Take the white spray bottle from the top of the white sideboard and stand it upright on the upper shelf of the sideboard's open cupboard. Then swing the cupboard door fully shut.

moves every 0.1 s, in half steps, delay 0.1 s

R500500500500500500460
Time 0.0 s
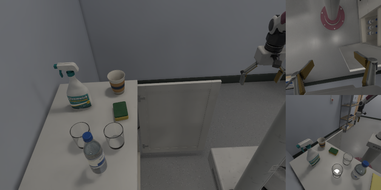C544 R623667434500600500400500499144

R488500501502496500460
R468498500506492500460
R438498501512482497500
R410496501518474497460
R386496502524466496465
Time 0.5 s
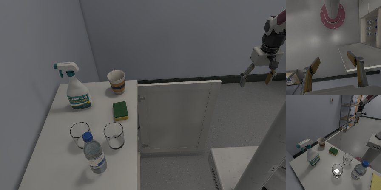C544 R617667434501600504400501493104

R370494501528462498500
R362494500528460500500
R358492500530460502500
R356490501530460504500
R354490501531460506500
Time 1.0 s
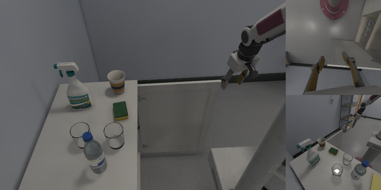C544 R590666434499597523406507467070

R352490501529460508500
R350490501529460510500
R350488501527460514500
R348488501527462516500
R348488501525464518500
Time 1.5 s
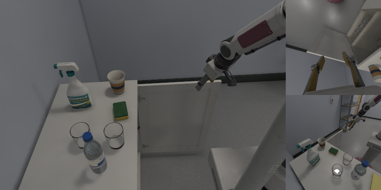C544 R559664434485590541418512444070

R348488501525466518500
R348488499524468520500
R345488497522470522500
R341486496520472523500
R341486496520472525500
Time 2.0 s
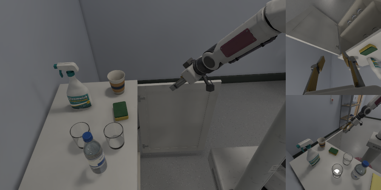C544 R529661434464579549431513429070

R341486496518472527500
R345486497516472529500
R345486497514474529500
R348484499514474531500
R350484499512476531500
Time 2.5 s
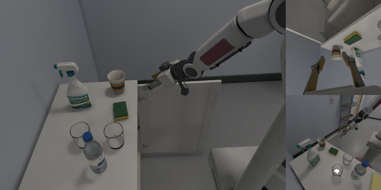C544 R497658433441565549444510418070

R350482501510476533500
R350482499511476535500
R350482501509476535500
R352482501509474537500
R352480501509474537500
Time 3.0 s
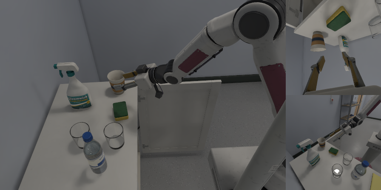C544 R466654432421545541456505410070

R358480500509474537500
R366482500507476536500
R390484502506480532500
R416488502504484524500
R448492504503490516500
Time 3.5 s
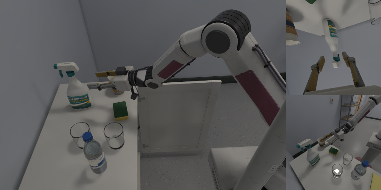C544 R438650431407523528472501404070

R474496504
hold
R498500502500500502500
hold
hold
